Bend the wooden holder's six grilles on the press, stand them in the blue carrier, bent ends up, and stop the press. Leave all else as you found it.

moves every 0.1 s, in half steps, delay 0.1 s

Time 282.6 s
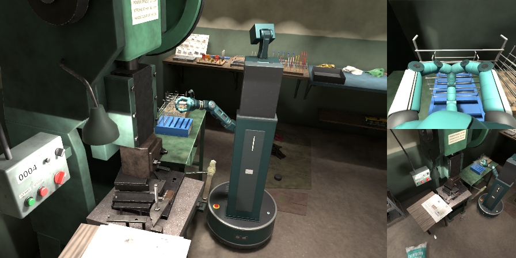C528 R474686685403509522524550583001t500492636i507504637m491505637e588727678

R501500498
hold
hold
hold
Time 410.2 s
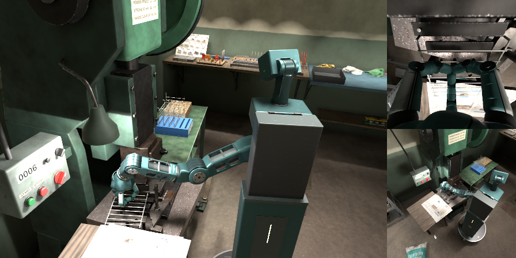C528 R432716479500600499586499448002t500492636i509505635m491505637e509677486

hold
hold
hold
hold
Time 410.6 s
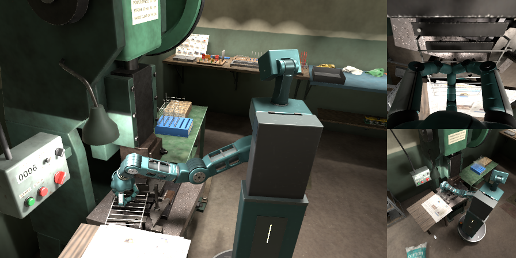C528 R432716479500600499586499448002t500492636i509505635m491505637e509677486

hold
hold
hold
R501490486490502503500
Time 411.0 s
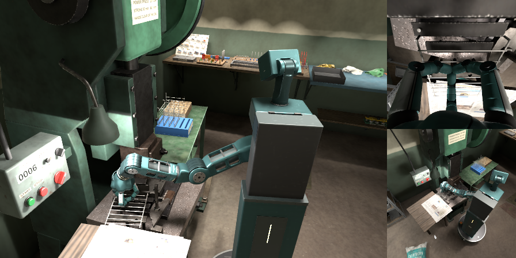C528 R432716479500600499586499448002t500492636i509505635m491505637e509677486

R504478465479504504500
R510464440464508505500
R518450416450512507500
R528440406440512507500
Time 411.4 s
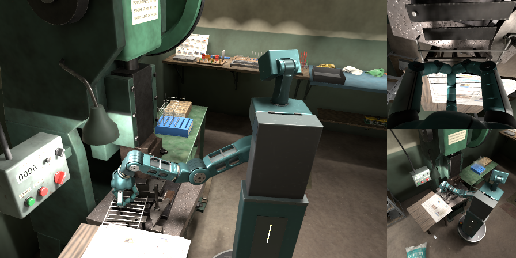C528 R433712471496599483584494446002t500492636i509505635m491505637e509678486

R539436407436512505500
R550436413436512499500
R559438417435510497500
R571442428435510494500
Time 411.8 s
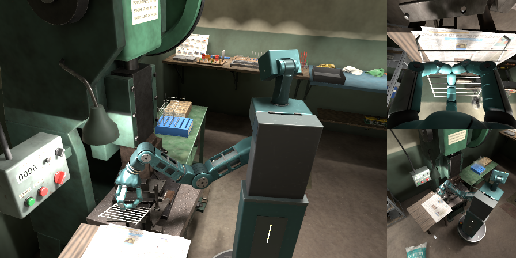C528 R441698450489581442579472446002t500492636i509505635m491505637e513685486

R579448441436512489500
R585456456435512487500
R592462471436512485500
R598466483439512482500
